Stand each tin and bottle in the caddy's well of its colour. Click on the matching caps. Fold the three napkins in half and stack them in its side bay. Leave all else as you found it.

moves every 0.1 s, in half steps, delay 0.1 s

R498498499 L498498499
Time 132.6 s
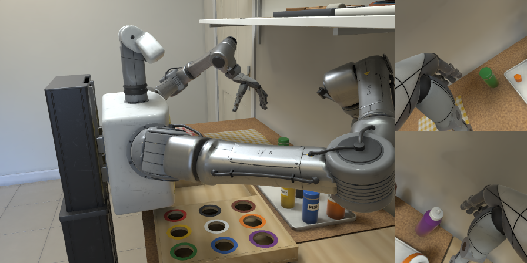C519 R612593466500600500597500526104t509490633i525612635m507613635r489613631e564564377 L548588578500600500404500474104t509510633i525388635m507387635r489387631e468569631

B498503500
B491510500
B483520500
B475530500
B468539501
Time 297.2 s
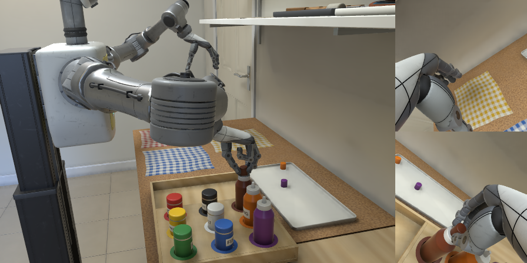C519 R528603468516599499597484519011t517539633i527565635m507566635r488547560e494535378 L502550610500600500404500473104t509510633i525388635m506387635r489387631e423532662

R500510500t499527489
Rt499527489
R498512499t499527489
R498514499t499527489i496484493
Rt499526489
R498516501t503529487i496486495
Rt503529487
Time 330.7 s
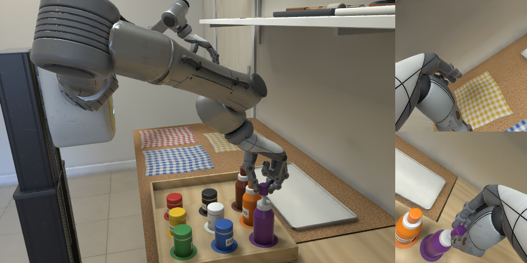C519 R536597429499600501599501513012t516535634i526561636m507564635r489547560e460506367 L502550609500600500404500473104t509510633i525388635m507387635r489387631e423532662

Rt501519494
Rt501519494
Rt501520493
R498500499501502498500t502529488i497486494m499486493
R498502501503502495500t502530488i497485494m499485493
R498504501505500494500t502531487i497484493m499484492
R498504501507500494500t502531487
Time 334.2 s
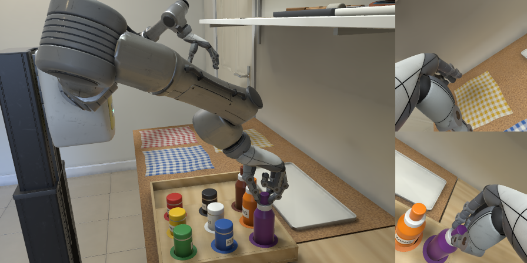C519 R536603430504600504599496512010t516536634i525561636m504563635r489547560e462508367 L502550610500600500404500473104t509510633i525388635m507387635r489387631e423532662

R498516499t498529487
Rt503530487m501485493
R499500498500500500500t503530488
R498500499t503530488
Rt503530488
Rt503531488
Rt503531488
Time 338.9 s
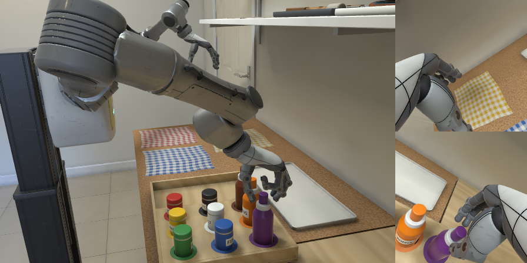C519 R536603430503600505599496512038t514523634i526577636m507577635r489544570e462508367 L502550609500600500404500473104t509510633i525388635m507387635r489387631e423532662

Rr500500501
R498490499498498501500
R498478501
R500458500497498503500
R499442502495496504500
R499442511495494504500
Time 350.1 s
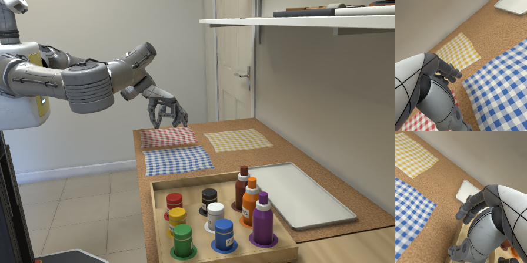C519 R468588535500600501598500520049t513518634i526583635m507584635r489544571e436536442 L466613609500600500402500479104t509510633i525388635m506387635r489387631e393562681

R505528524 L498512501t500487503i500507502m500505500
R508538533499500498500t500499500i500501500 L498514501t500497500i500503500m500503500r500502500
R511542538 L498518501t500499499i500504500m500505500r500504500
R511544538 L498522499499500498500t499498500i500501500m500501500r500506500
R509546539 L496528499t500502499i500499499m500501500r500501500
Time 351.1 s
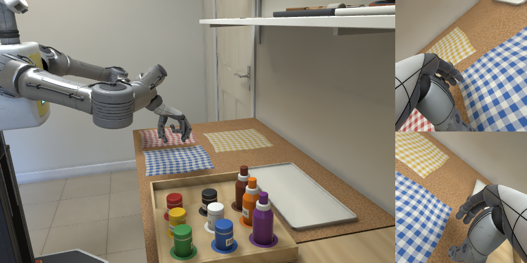C519 R474609552500600500598500520051t513518634i526584635m507584635r489544571e445552459 L466625609500600500402500480086t510500634i525398635m506397635r489398631e391569679

R505556525 L498532499t501496500i500505500m500505500r500505500
R502556522 L498530499t501495500i500505500m500506500r500506500
R501558516 L498526499t501492500i500505500m500505500r500505500
R500560513 L498524499t501495500i500505500m500505500r500505500
R498556509 L498520501t501496500i500505500m500505500r500505500
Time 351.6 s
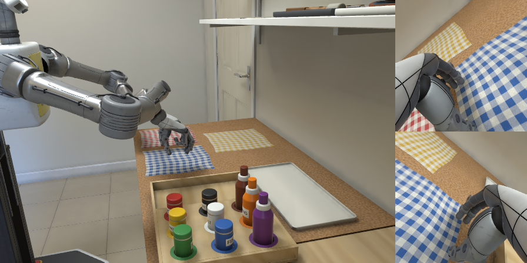C519 R476625559501600500598499520051t513518634i526584635m507585635r489544571e445562466 L466633609501600500402501480069t512491634i525407635m506406635r489406631e390573678

R499552504 L496516501t501496500i500505500m500505500r500505500
R497538503 L496510501i500505500m500505500r500505500
R496526501 L498506499t501496500i500504500m500505500
R498512499 Lt500495500i500503500m500502500
Lt501485498i500508499m500504499
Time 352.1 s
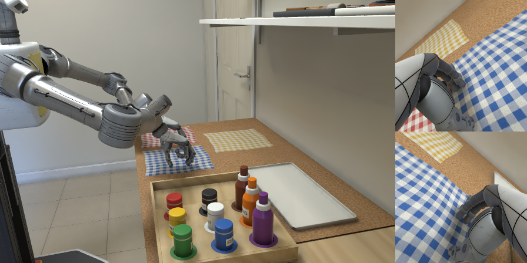C519 R476637560501600500598499520051t513518634i526584635m507585635r489544571e444568469 L465637609501600500402501479055t513485634i525414635m506414635r489414631e389576677

L498498501t500499500i501500500m500501500
Li500498500
Lt499507501
hold
R499496502
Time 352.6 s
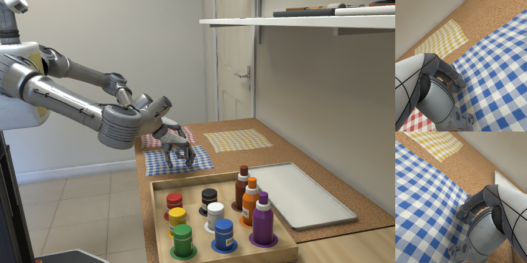C519 R476638560501600500598499520051t513518634i526584635m507585635r489544571e444569469 L465638609501600500402501480050t513482634i525416635m506416635r489414631e389576677

hold
hold
hold
R498502501 L500502500
R498506501 L502508501
R498506501 L502512501
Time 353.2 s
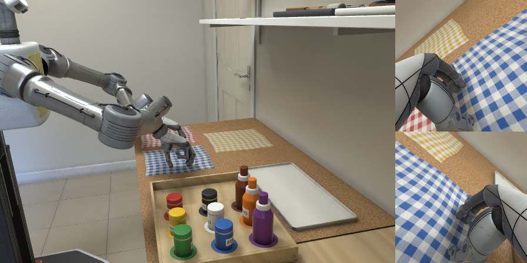C519 R476638560501600500598499520051t513518634i526584635m507585635r489544571e444569469 L466638609501600500402501480051t513483634i525415635m506416635r489414631e389576677

R498504499 L502512499
L500510500
L498508499
R500500500
R500502500 Lm500499500
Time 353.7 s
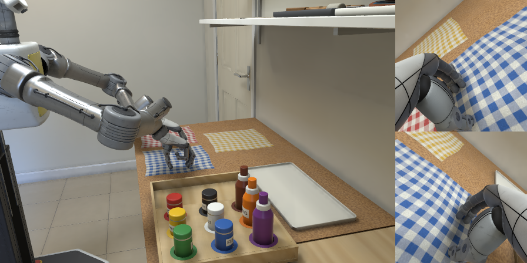C519 R476639560502600500598498520051t513518634i526584635m507585635r489544571e444569469 L466640609501600500402501480051t513483634i525415635m506416635r489414631e389577676

R498502501 L498506499
R498502501
L496504499m501499501
R500500500
Lm501498501
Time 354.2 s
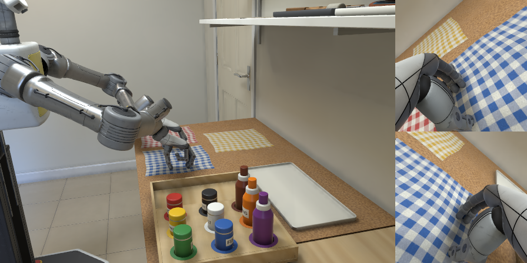C519 R476640560502600500598499520051t513518634i526584635m507585635r489544571e444570469 L466640609501600500402501480051t513483634i525415635m506416635r489414631e389577676

hold
R498500499
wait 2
R500500500501498502500 L498506499
R500502500501498504500t500499501 L498506499501500502500
Lm500498500
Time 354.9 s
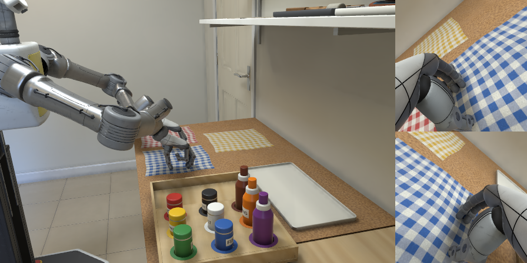C519 R476640560501600500598499521050t513518634i526584635m507584635r489544571e444570469 L466640609501600500402501479051t513483634i525415635m507416635r489414631e389577676

R498504501499500502500 L498506499499500502500
L498508501
Ri499501500
L498506499m500498501
Rt500500499
L498508499
Rm500501501 Li501500501
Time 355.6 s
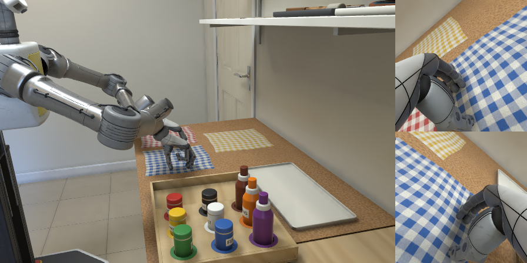C519 R476640560500600500598500521050t513517634i525584635m507584635r489544571e444569469 L466640609500600500402500479051t513483634i524416635m506416635r489414631e389577676

hold
Ri500502501
hold
Rm501501501
Ri501502500 Li501499500m501498501
R499506498501500502500
hold
L498508499i501499500m500498501
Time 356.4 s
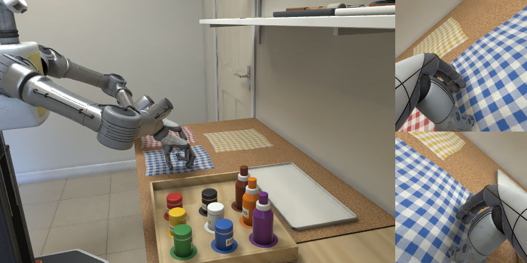C519 R476640560500600500598500521050t513517634i526584636m507584635r489544571e444569469 L466640609501600500402501479051t513483634i525416636m507415635r489414631e389577676

hold
Ri499500500m499500500 Lt500499500i500501500m500500501r500503500
R498504501t500505500i499497500m500497500r500500499 L498506499t501491499i500505500m500502500r500507500
Rt500501500i500499500m500499500r500500501 Lt501483497i499509498m500504499
Rt500503500i500498500m500499500r499500500 Lt502479496i499512498m500506499r500505500
Rt500510499i500494499m500495499r500500498 Lt501478494i499516497m500509498r500504500
Rt500502500i500498500m500497500r500499500 L494506500t500488497m500509499r500504500
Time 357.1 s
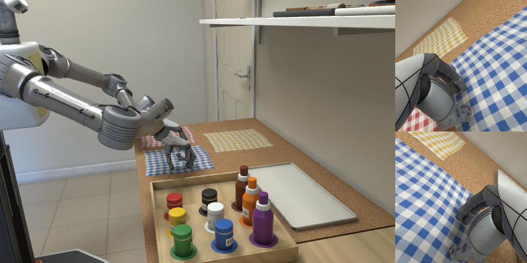C519 R476640560500600500598500521046t514520634i526582635m507582635r489544571e444569469 L467640609500600500402500479027t516465631i524426634m506418634r489422631e389577676

Rt500505500i500496500m500497500r501500500 Lt497516504i501492502m500502501r500497500
R498498501500500500500t500512498i499490499m500494499r500501498 L498498501500500500500m500499502
Rt501520495i499487498m500490497r500500497
Rt501518495i499488497m500490497r500500497 Lt499507501i501494501m500499502r500499500
Rt500512496i499491498m500492498r500500497
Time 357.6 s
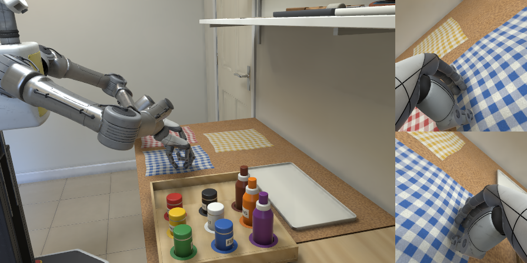C519 R476640560500600500598500521016t517539631i525571634m507572633r489544568e444569469 L467640609501600500402501479037t514475634i525422635m507422635r489419631e389577676

Rt499506499m500495500r500500497 Lt499504500i500497500m500498501
Rt497483506i501507503m500506504r500500499 Li500499500m500497501
Rt496478506i501513503m500511504r500500506 Lt500501500i500501500
Rt496479504i501513502m500512502r500500506 Lt500499500
Lm500497500
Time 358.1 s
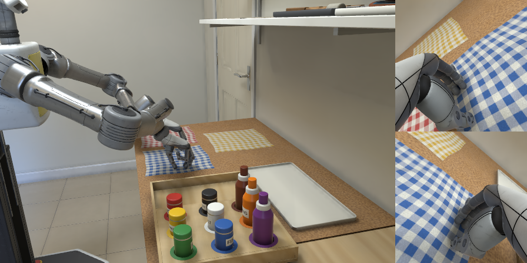C519 R476640560500600500598500521030t515529634i525575635m507574635r489543569e444569469 L467640609501600500402501479043t514479634i525419636m507422636r489419631e389577676

Rm500505500 Lm500496500
Rm500502500
hold
Li500501500
Rt500499500
hold
Rt500498499 Lm500499501
Li499501500
R498500499t500499500
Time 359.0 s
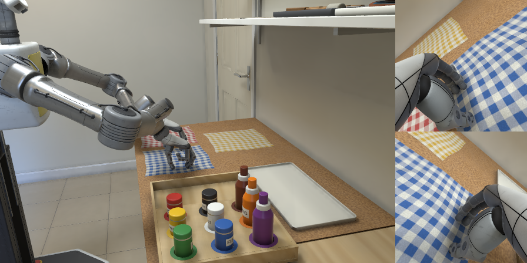C519 R476640560500600500598500521042t514522634i525579635m507580635r489544571e444569469 L467640609501600500402500479043t514479634i525420636m507419635r489419631e389577676

R498502499 L498504499m500499501
Rm500499500 L498506499
R498504501t500501500 Lm500499500
Rt500506500i500498500m500498500r500500499 L496508501
Rt501509499i500496500m500496500r500500497 Lm500500501
Rt501509499 Li501501499m500500501
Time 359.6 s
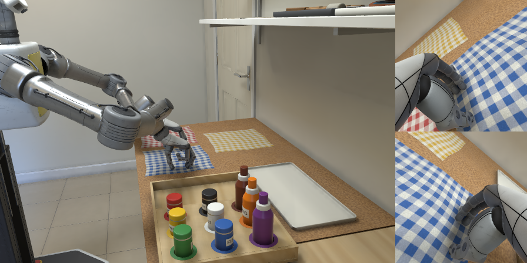C519 R476640560500600500598500521042t514521634i525579635m507580635r489544571e444569469 L467640609501600500402501479042t514478634i524420636m506420635r489419631e389578676

R500506500t500507499r500500497 L498506501
Rt500502500i500496500m500498500r500500497 Lt500499500i500501500m500501500r500503500
R496504499t499494501i500501500m500502500r500500503 Lt500493499i500503500m500502499r500506500
L496508501t501487498i499506500m500504499
Lt501483497i499507499m500505499
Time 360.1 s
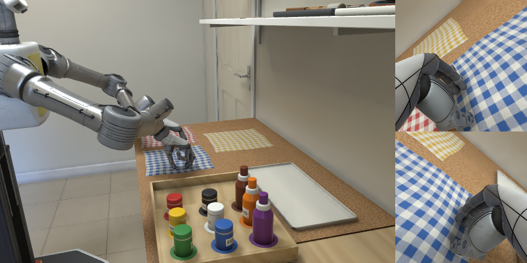C519 R477640561501600501598499521032t515528634i525577635m507576635r489544567e444569469 L467640609501600500402501479041t514478634i525422635m506420635r489422631e389577676

Rt499496500i500499500m500499500 L498506501t502477495i499510498m500506499r500502500
R498506499i500498500 Lt501486496m500505499r500503500
Rt500499500i500498500m500498500 Lt498511503i501499501m500500501r500499500
R496504499t500503500 L494506500
R498498501500500500500t501512498i500495499m500495499r500500497 L498498501500500500500i501495501
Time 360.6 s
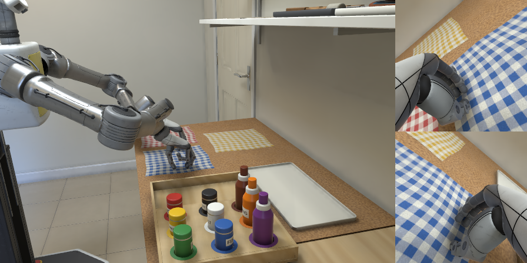C519 R477640561500600501598499521035t515526633i525577635m507577635r489544571e444569469 L467640609501600500402501479016t517460631i524428634m506427634r489427631e389578676

Rt502520495i499490498m500491497 Lt499507501i501495501m500498501
Rt502520494i499489498m500491497r500500497 Lt499506501
Rt500514496i499492499m499493498r500500497 Lt499505500i499500500
Rt499507498i500495499m499495499r500500497
Rt496479506i501509502m500509503r500500504 Lt499504500i500501500
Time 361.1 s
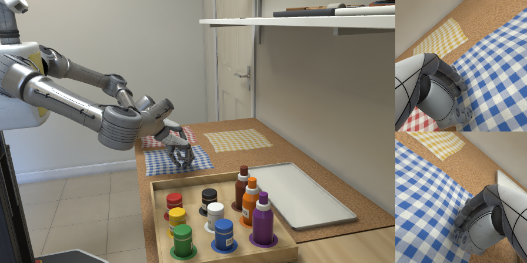C519 R477640561500600501598499521002t519548628i524566633m507566632r489544567e444569469 L467640609501600500402501479032t515473634i525424636m506425635r489425631e389578676

Rt496477506
Rm501509503
Li500502500
Lt500501501
R498496499t500498500 L498498499
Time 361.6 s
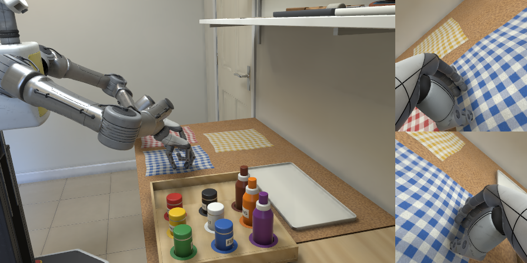C519 R477640561500600501598500521031t515528634i525574635m507575635r489544571e444569469 L467640609501600500402501479035t514476634i525424636m506425635r489425631e389578676

R498492499 L498494499t500501501i499500500m501498500r500498500
R496490499t499496500i500504500m500504500 L496492499t499504500i500497500m500496500r500496500
R492488500t500499500i500501500m500501500 L491490498t500499500i500499500m500501500r500499500
R492490500t499496500i500504500m500504500 L489492499t500501499i500497500m500498500r500498500
Rt499494500i500506500m500506500 Lt500503500i500494500m500495500r500495500
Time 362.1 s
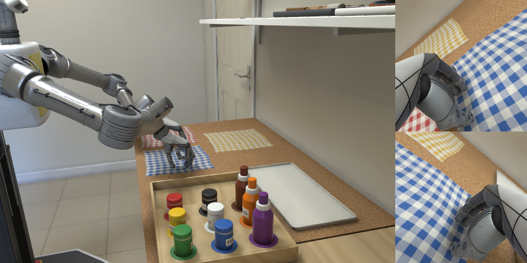C519 R476638560500600501598499521037t514524634i525577635m507577635r489544571e444569469 L467639609501600500402501479039t514478635i525423636m507422636r489422631e389577676

R498498499t498491500i500510500m500509500 Lt499508500i500491500m500491500r500491500
Rt498490500i500511500m500511500 Lt498510500i500490500m500490500r500490500
Rt498489500i500511500m500511500 Lt498511500i500489500m500489500r500489500
Rt498489500i500511500m500511500 Lt498511500i500489500m500489500r500489500
Rt498489500i500510500m500511500 Lt498511500i500489500m500489500r500489500
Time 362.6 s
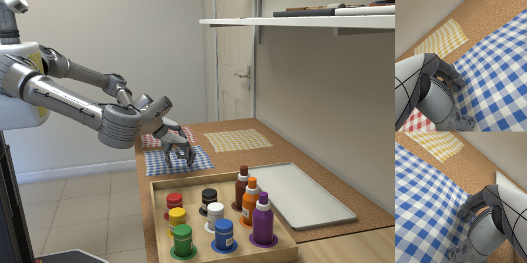C519 R476638560500600501598500521062t512512634i525590635m507590635r489544571e444568469 L466638609501600500402501479060t512487635i525411636m507411636r489410631e389577677

Rt498490500i500510500m500510500 Lt498511499i500489500m500489500r500489500
hold
hold
hold
hold
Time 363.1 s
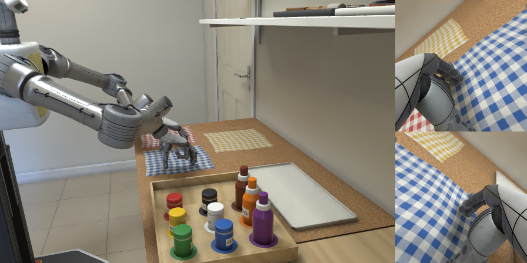C519 R476638560500600501598500521089t510499634i525604635m507603635r489544571e444568469 L466638609501600500402501479089t510502634i525396636m507396636r489396632e389577677

hold
R498500501
R498502501
R498504499
R498504499
R498504501
R498504501
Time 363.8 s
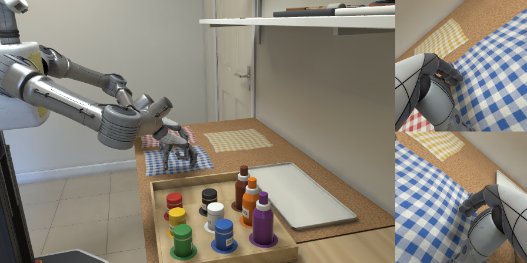C519 R476639560500600501598500521089t510499634i525604635m507603635r489544571e444569469 L466638609501600500402501479089t510502634i525396636m507396636r489396632e389577677

hold
hold
R498500501
hold
R498502501
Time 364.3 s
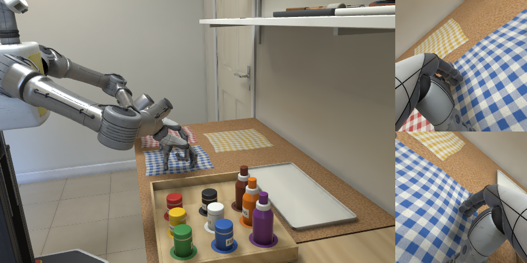C519 R476640560500600501598500521089t510499634i525604635m507603635r489544571e444569469 L466638609501600500402501479089t510502634i525396636m507396636r489396632e389577677

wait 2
R498502499
R498502499498500501500
hold
R498502501
Rm499500500
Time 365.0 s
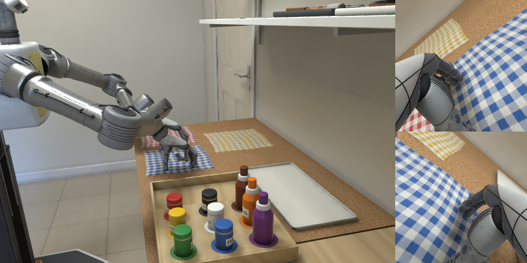C519 R476640560501600500598499521089t510499634i525604635m507604635r489544571e444569469 L466638609501600500402501479089t510502634i525396636m507396636r489396632e389577677

R498504499
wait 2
Rt500501500i500499500m500499501
Rt500504501i500497501m500497501
Rt500510501i500495501m500494501r500500497
Rt500515501i500493501m500491500
Rt500519500i500492500m500489500r500500497
Rt501527499i499489500m500485499r500500497
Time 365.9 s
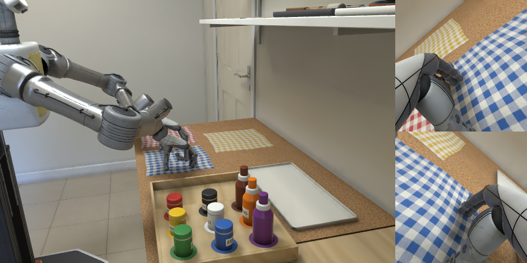C519 R476640560501600500598499521082t511502635i525599636m507602635r489544569e444569469 L466638609501600500402501479089t510502634i525396636m507396636r489396632e389577677

R500504500t501526498i499488500m500488499r500500497
R502502499t501519498i500491499m500492499r500500497
Rt499509498
Rt497494500i500500499m500502501r500500501
Rt497483501i500506500m500509501r500500505
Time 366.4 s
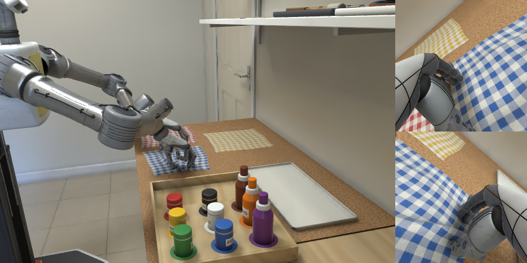C519 R476640560500600500598500521045t515526633i525589635m507586634r489544565e444569469 L466638609501600500402501479089t510502634i525396636m507396636r489396632e389577677

Rt497479501i500509500m500511501r500500506
Rt497479500m500509500
R496502499t497483499r500500502
Rt498488498m500503500
Rt500498500m500503501
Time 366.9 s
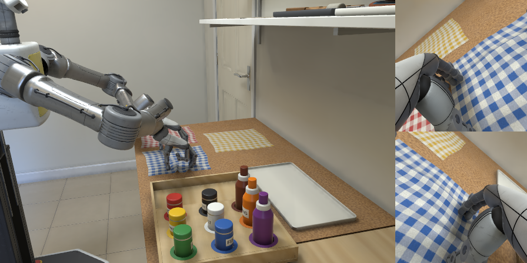C519 R476640560500600500598500521077t511504634i525597635m507596635r489544571e444569469 L466638609501600500402501479089t510502634i525396636m507396636r489396632e389577677

R498502499t501504500i500499500m500500501
Rt500507501i500497500m500498500
Rt500501500i500499500m500500501
Rt500502500
R498504499t500508500i500497500m500497500r500500499
Rt501514500i500493500m500494500r500500497
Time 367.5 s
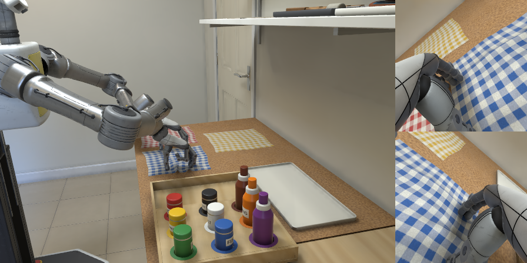C519 R476640560501600500598499521076t511504634i525596635m507596635r489544571e444569469 L466638609501600500402501479089t510502634i525396636m507396636r489396632e389577677

R498502499t501522499i500489500m500489499
Rt501525498i500489500m500486499r500500497
R500504500t501517498i500492499r500500497
Rt500508499i500492500m500493500r500500497
Rt499499500i500493500m500495500r500500497
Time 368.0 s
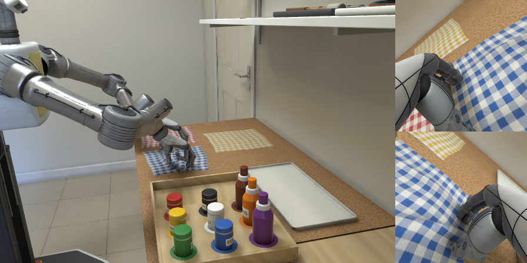C519 R476640560501600500598499521041t515528633i525585635m507584634r489544567e444569469 L466638609501600500402501479089t510502634i525396636m507396636r489396632e389577677

Rt499496501r500501497
Rt499496501
Rm500499501r500501499
Rm500500501r500500501
Rt499497501r500500502
R496502499t499496501i500496500m500501500r500500503
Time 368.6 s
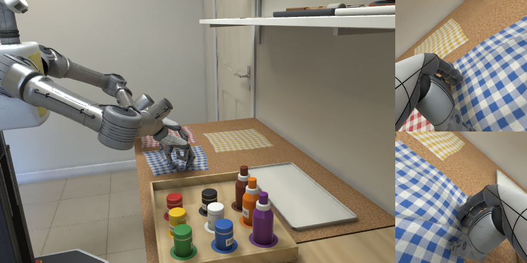C519 R476640560501600500598499520039t515526633i525583635m507579635r489545564e444569469 L466638609501600500402501479089t510502634i525396636m507396636r489396632e389577677

Rt499493501i501500500m500504500r500499505
R496502499t498490500i500504500m500506500r500499506
R496502499500500500500t498490500i500505500m500506500r500499505
Rt498490500i500505500
R498500499t499493500
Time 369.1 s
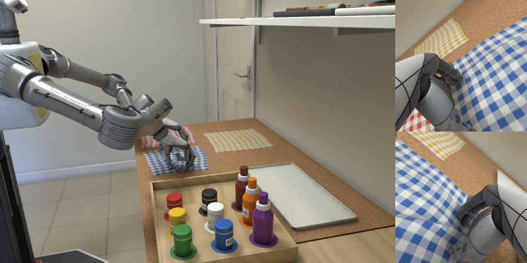C519 R476640560501600500598499520049t513519634i525584635m507585635r489543571e444569469 L466638609501600500402501479089t510502634i525396636m507396636r489396632e389577677

Rt499493500i500503500m500502500
hold
Rt499493500i500506500m500506501
Ri500506500m500506501
Ri500506500m500506501
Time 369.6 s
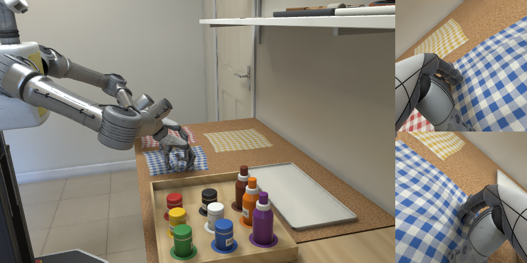C519 R476640560501600500598499521062t512510634i526589635m507587635r489543571e444569469 L466638609501600500402501479089t510502634i525396636m507396636r489396632e389577677

R498502501t500500501i500502500m500507501
Ri500501500m500509500
R500500500t500501500m500510500
Rt500497500i500503500m500512500
Rt499496499i500504500m500509500
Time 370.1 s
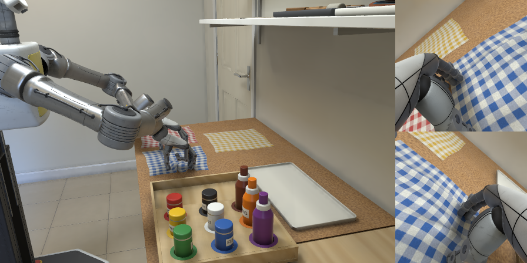C519 R476640560501600500598499521072t511507634i526594635m507598635r489543571e444569469 L466638609501600500402501479089t510502634i525396636m507396636r489396632e389577677

hold
Rt499496499i500502500
R498500499t499496500i500504500m500506500
Rt500498500
hold
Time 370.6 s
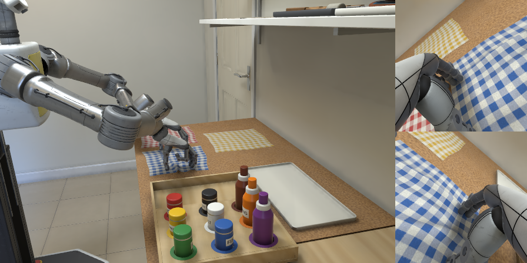C519 R476640560501600500598499521083t511502633i526599635m507603635r489543571e444569469 L466638609501600500402501479089t510502634i525396636m507396636r489396632e389577677

Rt500499500i500501500
R498500501t499497500i500504500m500505500
Rm500505501
hold
Rm500503501
R500502500t500497500i500502500m500506500
hold
Ri500502500
hold
R500500500m501505500
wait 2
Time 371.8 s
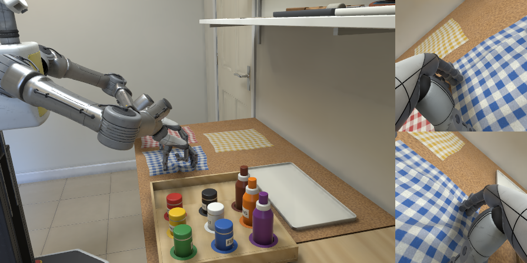C519 R476640560501600500598499520095t510496633i526606635m507608636r489543571e444569469 L466638609501600500402501479089t510502634i525396636m507396636r489396632e389577677

Rm500503500
hold
Rm500502500
hold
R498492499m500501499 L498496501
R498484499t500503501i500499500m500501500 L498494501
R502480501499500504500t500503500i500497500m500496500 L499490498501500502500
R505482503500500506500t500504500i500499500m500498500 L499488498501500504500
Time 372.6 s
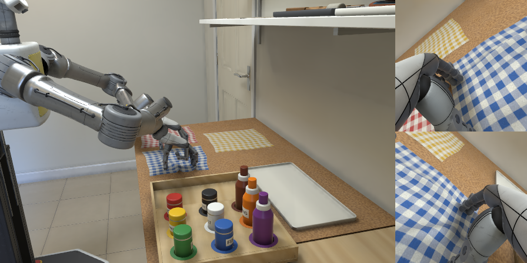C519 R476638560501600500598499521094t510497634i526606635m507609635r489543571e444569469 L466638609501600500402501479089t510502634i525396636m507396636r489396632e389577677

R502488501t500510501i500496501m500495500r500500498
R500494500t500499500i500499500m500498500r499500500 L498494501
Rm500498500r500500501
Rt500498499i500502499m500499500r500500501 Lt500499500
Rt501504500i500498500m500496500 Lt501495500i500503500m500504500r500504500
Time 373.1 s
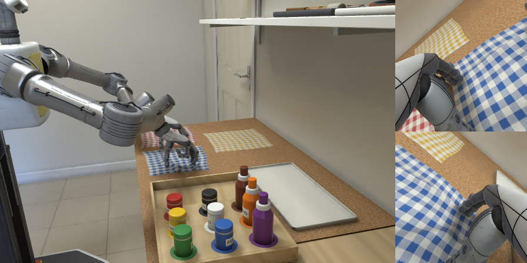C519 R477636561498600500598502521088t510499634i526603636m507604635r489543571e445567469 L466636609499600500402499479089t510502634i525396636m507396636r489396632e390576677

Rt501509500i500494500m500492500 Lt501492500i500506499m500507499r500507500
Rt502510500i500490500m500490500 Lt502490500i500509499m500510499r500510500
Rt502511500i500489500m500489500 Lt502490500i500510500m500511500r500511500
Rt502511500i500490500m500489500 Lt502489500i500510500m500511500r500511500
Rt502510500i500490500m500489500 Lt502489500i500511500m500511500r500511500
